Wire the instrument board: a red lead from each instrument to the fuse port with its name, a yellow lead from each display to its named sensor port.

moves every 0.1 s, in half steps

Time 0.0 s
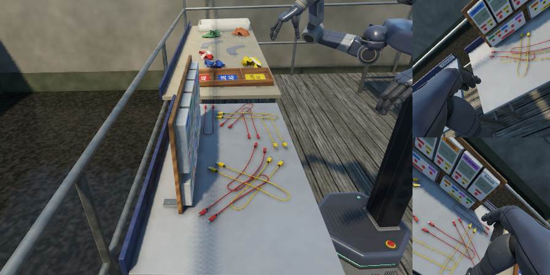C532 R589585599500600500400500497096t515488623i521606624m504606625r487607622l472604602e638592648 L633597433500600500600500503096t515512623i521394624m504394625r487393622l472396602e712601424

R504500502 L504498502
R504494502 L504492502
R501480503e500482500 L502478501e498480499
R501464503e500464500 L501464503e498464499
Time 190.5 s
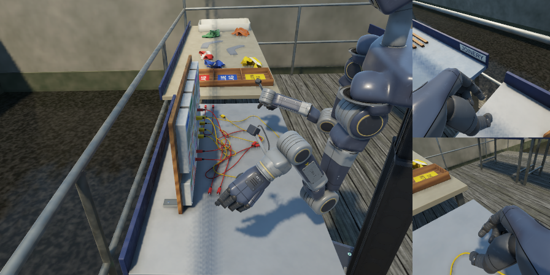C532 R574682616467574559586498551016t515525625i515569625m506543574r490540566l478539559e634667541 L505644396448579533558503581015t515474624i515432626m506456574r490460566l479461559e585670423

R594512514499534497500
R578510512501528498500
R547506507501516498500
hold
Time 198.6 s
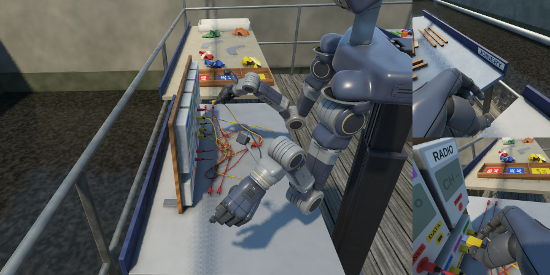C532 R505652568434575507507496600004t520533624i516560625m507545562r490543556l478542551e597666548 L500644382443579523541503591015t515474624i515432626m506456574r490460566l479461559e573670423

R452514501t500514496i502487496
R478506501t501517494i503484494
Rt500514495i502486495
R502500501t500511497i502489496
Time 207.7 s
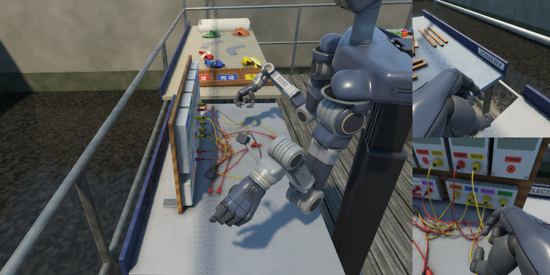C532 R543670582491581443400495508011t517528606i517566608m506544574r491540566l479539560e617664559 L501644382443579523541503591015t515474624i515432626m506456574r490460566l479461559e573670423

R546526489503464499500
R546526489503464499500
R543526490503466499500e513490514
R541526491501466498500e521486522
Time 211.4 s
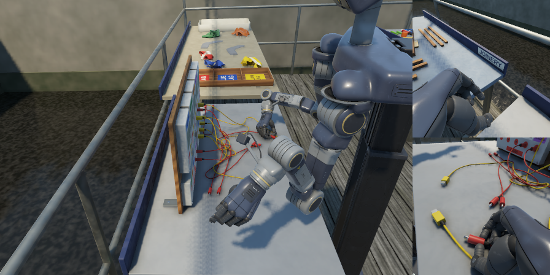C532 R577706568535584459427497432001t519533606i519556607m506543571r490540563l479539557e633662559 L501644382443579523541503591015t515474624i515432626m506456574r490460566l479461559e573670423

R501478498t501517491m500500497r500500497l501501497
R500456500499502502500m500500497r500500497
R492442508500514500500t501513493i503487493m500500497r500500497l500500498e508494506
R482440512500526500500t500508496i502491496m500500497r500500497l500500498e507494503
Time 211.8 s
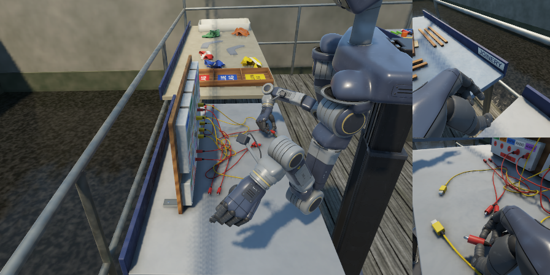C532 R575697569532584456422497437001t518534606i518556608m506544567r490540559l479540554e633661560 L501644382443579523541503591015t515474624i515432626m506456574r490460566l479461559e573670423

R477450514500532500500i502492496m500500497l500500498
R476464516500536500500m500500497r500501498l500501498
R475472518499536502500m500500497
R475474518499536502500
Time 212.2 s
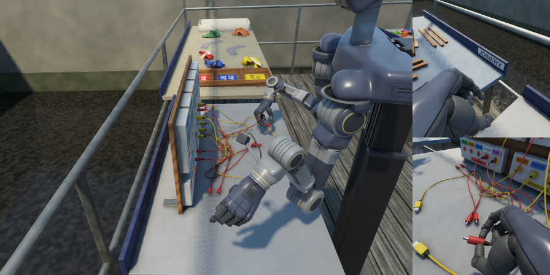C532 R569689572519584449408496460001t518533607i520556609m506544564r491541557l479540552e634662558 L501644382443579523541503591015t515474624i515432626m506456574r490460566l479461559e574670423

R475476518500536500500m500501499r499501499l500501499
R475478518500536500500
R474478519500536500500
R473476523500536500500r500502499
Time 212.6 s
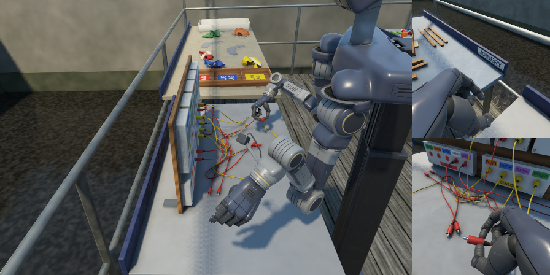C532 R562684577505584446401497486002t518534607i520556609m506544563r490542556l478541551e633663555 L501644382443579523541503591015t515474624i515432626m506456574r490460566l479461559e574670423

R472476525502536501500
R469476526502536501500e484510487
R470476529500536500500e476512485
R470476529500536500500e473512486
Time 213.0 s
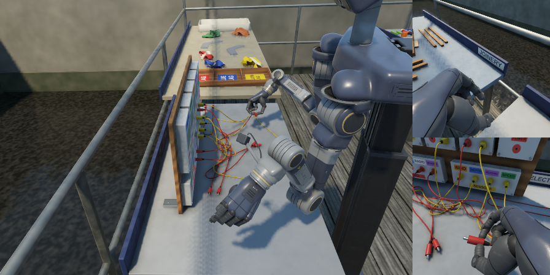C532 R555679583490584447401497514002t518534607i520556609m506544563r490543556l478541551e630665553 L501644382443579523541503591015t515474624i515432626m506456574r490460566l479461559e574670423

R469476528500536500500e475510487
R469476528502536501500e476508490
R469478528502536501500
R467476527500536500500
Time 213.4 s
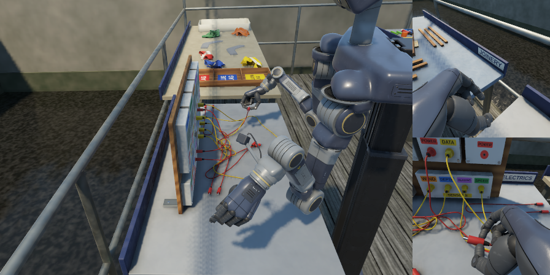C532 R547674590476584452408497540002t518534607i520556609m506544563r490543556l478541551e625667551 L501644382443579523541503591015t515474624i515432626m506456574r490460566l479461559e574670423

R466476524500536500500
R465476522502536501500
R464476519502536501500
R464476519500536500500
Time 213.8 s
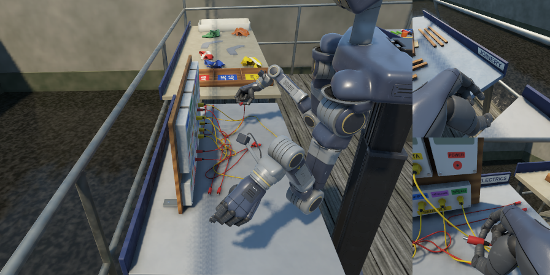C532 R538669595464584460423497563002t518534607i520556609m506544563r490543556l478541551e623667551 L501644382443579523541503591015t515474624i515432626m506456574r490460566l479461559e574670423

R462478517500536500500
R463476515500536500500t502508496
R467476512500536500500
R469476511502536501500
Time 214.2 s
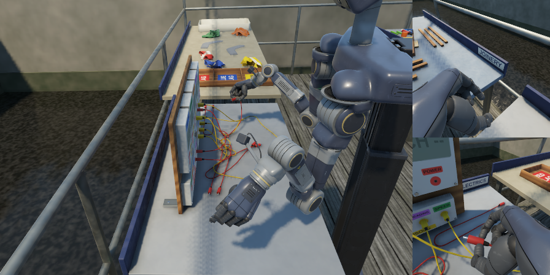C532 R530664599455585471443497582002t519533607i520556609m506544563r490543556l478541551e620667553 L501644382443579523541503591015t515474624i515432626m506456574r490460566l479461559e574670423

R472476505502536501500
R476476501500536500500
R483476495500536500500e483494514
R486476492500538500500t501509495i501491494
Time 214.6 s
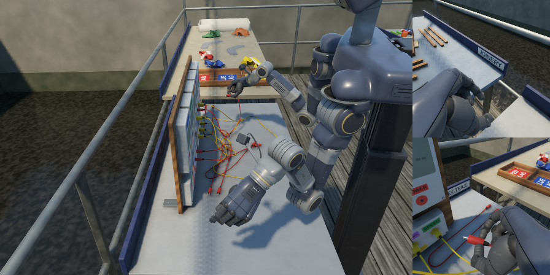C532 R524659599449585485467497594002t519533607i520556608m506544563r490543556l478541551e616666555 L500644382443579523541503591015t515474624i515432626m506456574r490460566l479461559e574670423

R490476487500538500500
R492476483500536500500t501511494i501489493
R489478485501536498500t501513494i501487493
R483480484500536500500t501514492i501486491
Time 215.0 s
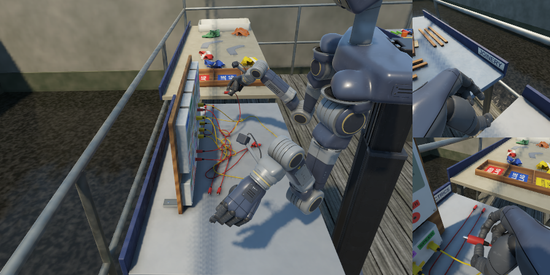C532 R522654597447585500494497600002t519533607i519556608m506544563r490543556l478541551e610664558 L501644382443579523541503591015t515474624i515432626m506456574r490460566l479461559e574670423

R461488485500534500500t502516491i502485490
R439498489500530500500t502518490i503484490
R424510494500520500500t502513493i503487493m500501499l500501500e435468529
R421520497500510500500t501514493i503487492e445470522
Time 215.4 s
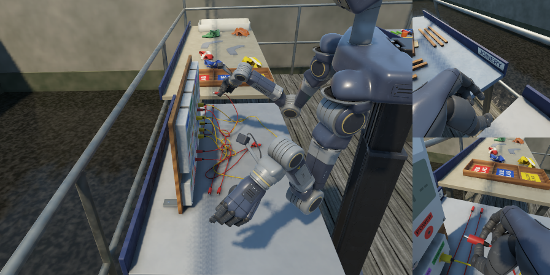C532 R507655595448585510513497599002t520534607i518556608m506545563r490543556l478542551e596659564 L500644382443579523541503591015t515474624i515432626m506456574r490460566l479461559e574670423

R436520501t501516491i503485490
R456514501t501517490i503484489
R478506499i504484489
Rt501513493i502487492
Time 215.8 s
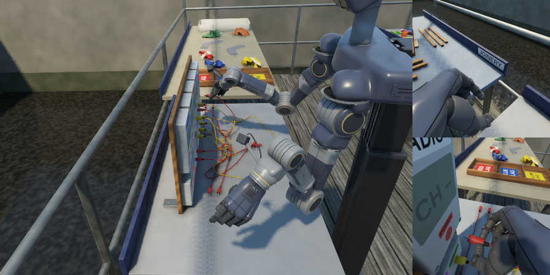C532 R499658595448585510514497599002t519534606i519556608m506545562r490543556l478542551e590655566 L500644382443579523541503591015t515474624i515432626m506456574r490460566l479461559e574670423

Rt500508496i501491495
Ri501492495
hold
hold
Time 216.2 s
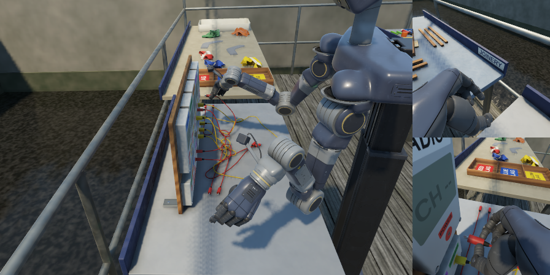C532 R499658595448585510514497599002t519534607i518556608m506545562r490543556l478542551e590655566 L501644382443579523541503591015t515474624i515432626m506456574r490460566l479461559e574670423

R483498504500488500500
R466498507500478500500
R469498506500484500500t501509496i502491495
R482498501t501508496
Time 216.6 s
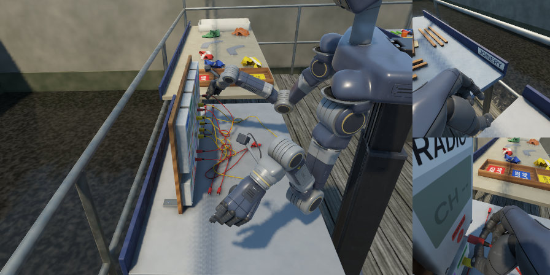C532 R493658596448585504503497600002t519534607i519556608m506545562r490543556l478542551e588654567 L500644382443579523541503591015t515474624i515432626m506456574r490460566l479461559e574670423

R487498499
R489498500501500503500t500508496
R492498499
Rt501510495i502490494
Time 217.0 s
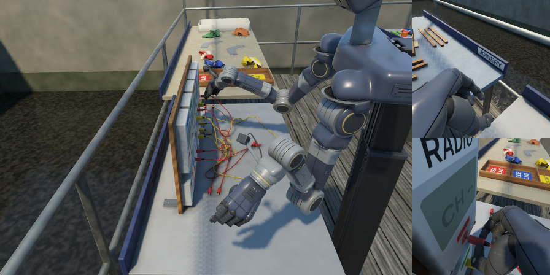C532 R491658597447585505503497600002t518534606i519556608m506545562r490543556l478542551e587653567 L501644382443579523541504591015t515474624i515432626m506456574r490460566l479461559e574670423

Rt501511494i502488493
Rt502513493i502487492
Rt502515492i501485490
Rt502516491i502484489
